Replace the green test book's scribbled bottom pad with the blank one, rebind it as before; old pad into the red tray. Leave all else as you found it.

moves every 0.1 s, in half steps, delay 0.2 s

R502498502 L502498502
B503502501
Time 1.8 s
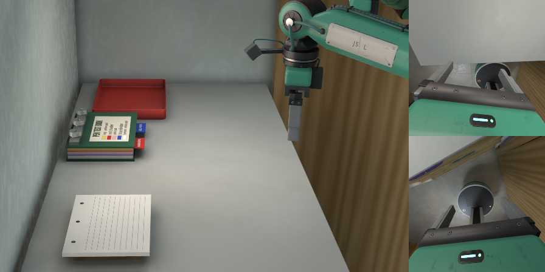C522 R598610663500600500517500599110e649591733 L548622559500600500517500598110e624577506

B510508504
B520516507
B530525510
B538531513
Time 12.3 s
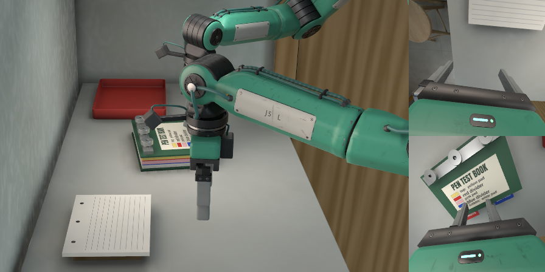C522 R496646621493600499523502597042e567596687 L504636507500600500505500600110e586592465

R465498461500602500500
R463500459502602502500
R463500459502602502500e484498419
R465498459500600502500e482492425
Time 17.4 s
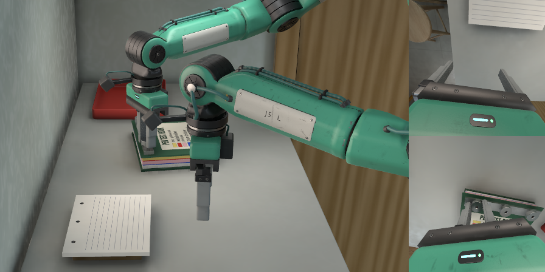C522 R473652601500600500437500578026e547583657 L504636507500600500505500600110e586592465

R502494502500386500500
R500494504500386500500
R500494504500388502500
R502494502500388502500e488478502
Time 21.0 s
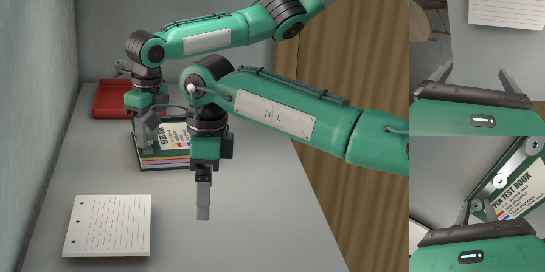C522 R473652601500600500559500581035e551588652 L504636507500600500505500600110e586592465

R504498502500618500500e507506478
R504500502500602500489
R502498502500518502500
R502498502500428502500
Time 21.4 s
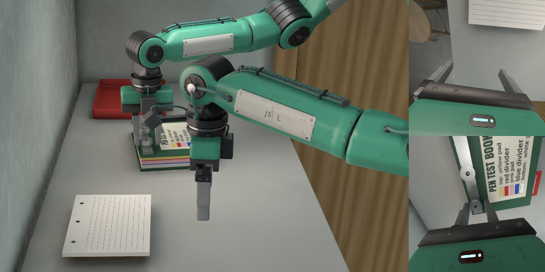C522 R473652601500600500600500504035e554591648 L504636507500600500505500600110e586592465

R502498504500388500496
R502498502500382500500
R500498502500380500500e481476519
R500498502500380500500
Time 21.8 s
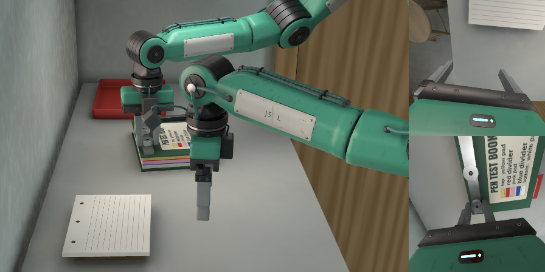C522 R473652601500600500595500532027e553590649 L504636507500600500505500600110e586592465

R500496502500382500500
R500496502500382500500
R500496502500382502500
R500496502500380502500
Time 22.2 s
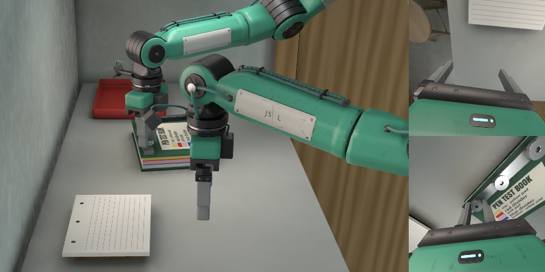C522 R473652601500600500534500594027e550587653 L504636507500600500505500600110e586592465

R500496502500382500500e484476510
R500496502500382500500
R500496502500380502500
R500496502500380502500
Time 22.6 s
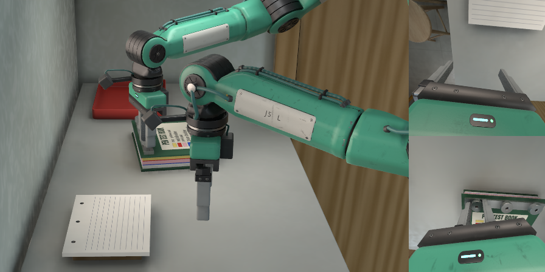C522 R473652601500600500457500590027e548583657 L504636507500600500505500600110e586592465

R500496502500382500500
R500496502500382500500e486476502
R500496502500380500500
R500496502500380502500
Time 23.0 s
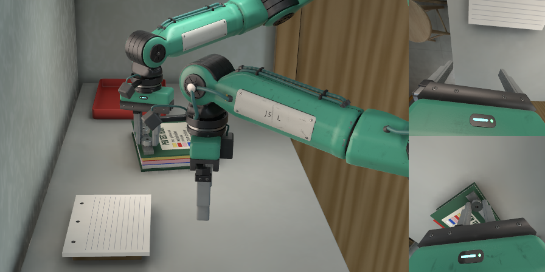C522 R473652601500600500401500512027e545580659 L504636507500600500505500600110e586592465

R500496502500382502500
R500496500500382500500
R500496500500382500500
R500496500500380502500e488480500
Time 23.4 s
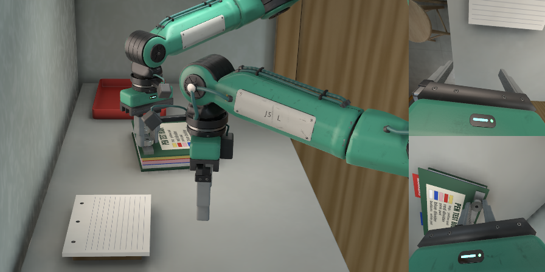C522 R473652602500600500429500429027e543576660 L504636507500600500505500600110e586592465

R500496502498380502500
R500496502498388500500
R502496502500432500500
R502496502500476502500
